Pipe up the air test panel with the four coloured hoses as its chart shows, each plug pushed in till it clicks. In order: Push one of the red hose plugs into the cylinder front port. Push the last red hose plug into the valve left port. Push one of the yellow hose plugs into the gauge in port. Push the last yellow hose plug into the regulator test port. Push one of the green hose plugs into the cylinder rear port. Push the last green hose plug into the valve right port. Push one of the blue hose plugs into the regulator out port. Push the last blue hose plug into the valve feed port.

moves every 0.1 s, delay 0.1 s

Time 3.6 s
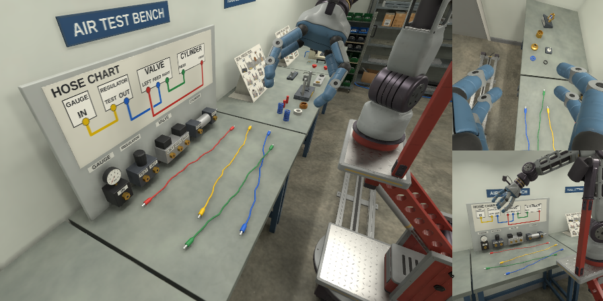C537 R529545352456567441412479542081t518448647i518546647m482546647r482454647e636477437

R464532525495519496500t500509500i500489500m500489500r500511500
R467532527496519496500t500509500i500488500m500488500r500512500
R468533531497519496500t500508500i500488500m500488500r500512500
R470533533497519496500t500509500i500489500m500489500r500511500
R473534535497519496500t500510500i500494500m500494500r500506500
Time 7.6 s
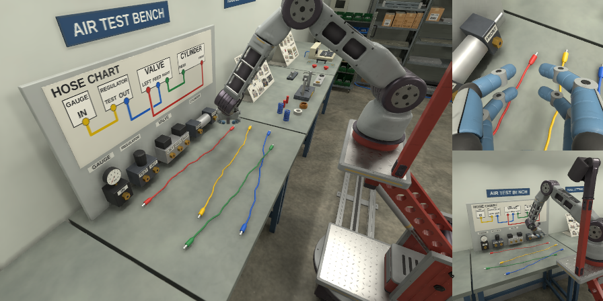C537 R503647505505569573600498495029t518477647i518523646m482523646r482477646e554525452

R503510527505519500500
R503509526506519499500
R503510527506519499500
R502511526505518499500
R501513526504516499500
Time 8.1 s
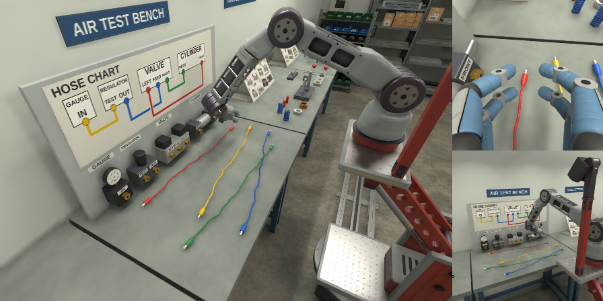C537 R506652519531562572592499461029t518477647i518523646m482523646r482477646e547540460

R498515520504512500500
R494517513502506500500
R494513506501502500500
R497507502
hold
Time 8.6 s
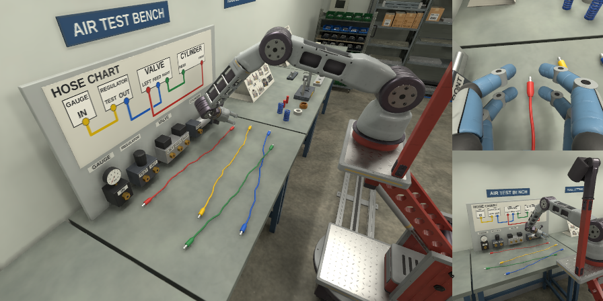C537 R504659527542559569585500448029t518477647i518523646m482523646r482477646e543555467

hold
R501501501t500501499
R503508504t500505499i500497500m500497500r500503500
R506516507t500505500i500496500m500496500r500504500
R507522509i500496500m500496500r500504500
R507524508500501500500t500501500i500499500m500499500r500501500
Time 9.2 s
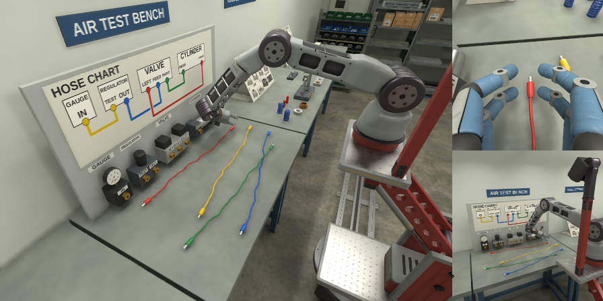C537 R505662528542559569585500448024t518481646i518521646m482521646r482479646e543558468

R504523505t500507498i500489497m500489497r500511497
R502518502t500502500i500499500m500499500r500501500
R500510500t500504501i500497501m500497501r500503501
R500505500t500503501i500499502m500504502r500498502
Rt500505500i500497501r500498501
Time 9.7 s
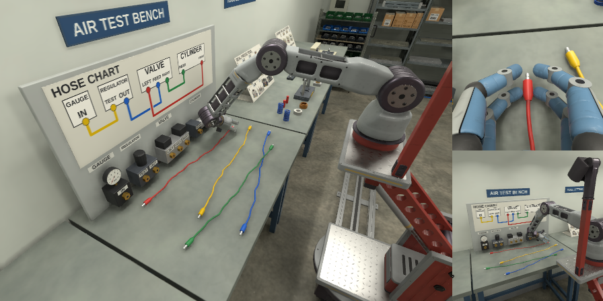C537 R507672530543559569585500447014t518486646i518516646m482516646r482484646e542566470

Rt500506500i500495500m500502500r500498500
Rt500505500i500494500
Rt500505500i500494500
Ri500494500
Rt500501499i500497499m500499500r500501500
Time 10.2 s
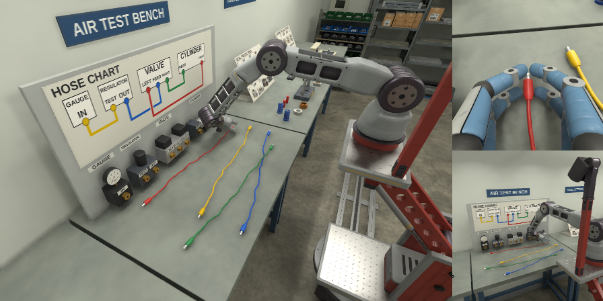C537 R507672531543559569585500447000t518494647i518510647m482517646r482484646e542566470

Rt500510495i500485492m500486495r500514495
Rt500520488i500472482m500472486r500528486
Rt500528482i500462472m500462477r500537477
hold
Rt500526483i500463474
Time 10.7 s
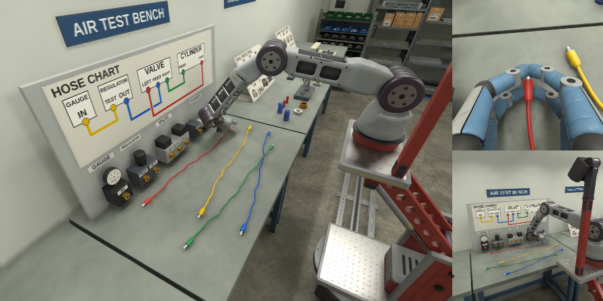C537 R507672531543559569585500447000t518497645i518506646m482513645r482488645e542566470

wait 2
R500499500
R500491500
R500481500500498500500
R500474499499493500500
R501474499497487500500
R501479498496483500500
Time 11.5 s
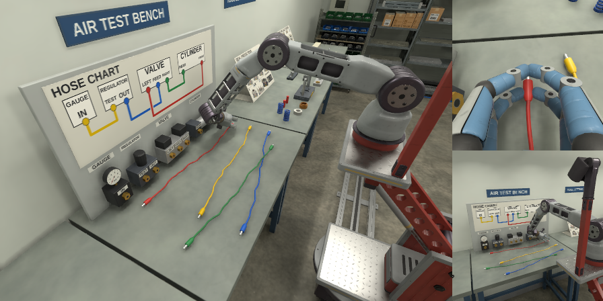C537 R507666530540559570587500451000t518497645i518506646m482513645r482488645e543559469

R501486499496482501500
R501489498496481501500
R501489499496481501500
R501489499496481500500
R501490499496481500500
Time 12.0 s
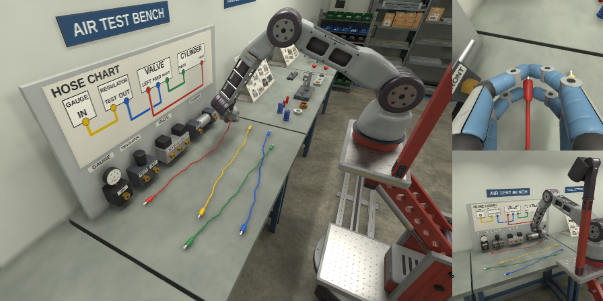C537 R507658530515564575598499482000t518497645i518506646m482513645r482488645e549540468

R501490499496481501500
R500491499497481501500
R500493498498480501500
R501494498498480501500
R501495498499481502500
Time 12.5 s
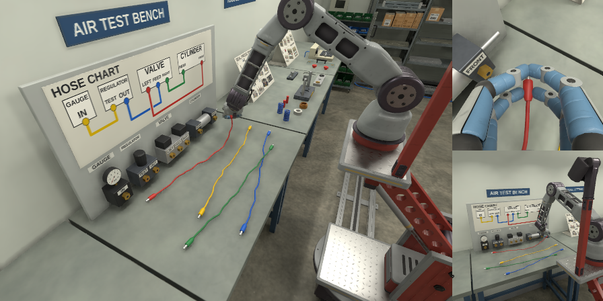C537 R506653529488568572599499517000t518497645i518506646m482513645r482488645e557527470

R501496498500481502500
R501498498501480501500
R501499498501480502500
R500500498502480502500
R500501498503480502500
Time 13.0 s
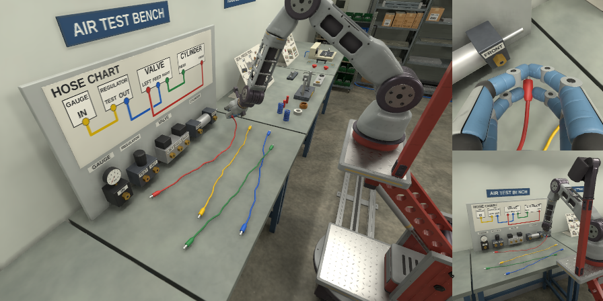C537 R506651528462567564587502550000t518497645i518506646m482513645r482488645e562522475

R500502497503481503500
R501502497502481503500
R501502498503480503500
R500503498503480503500
R496508500502482502500
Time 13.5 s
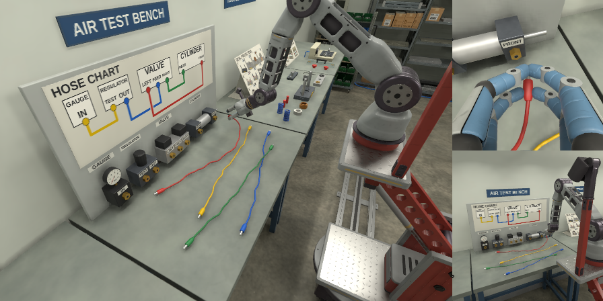C537 R505652527439562550564501576000t518497645i518506646m482513645r482488645e566522483

R491512503502485502500
R488515505501490501500
R489515505
R494510504
hold
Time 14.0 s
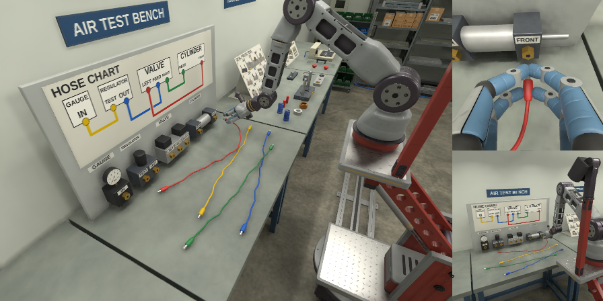C537 R501658527429559537546500589000t518497645i518506646m482512645r482488645e566529491

R500500500
hold
hold
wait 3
R493500504500499500500
R486500509499499499500
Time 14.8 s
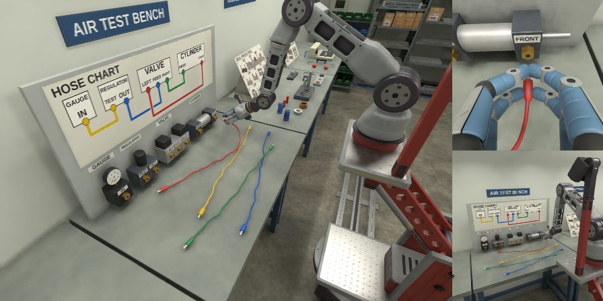C537 R500659528429559537546500589000t518497645i518506646m482512645r482488645e565530492

R484500511499499498500
R486499509499499498500
R488499507
R490500505
R492500504
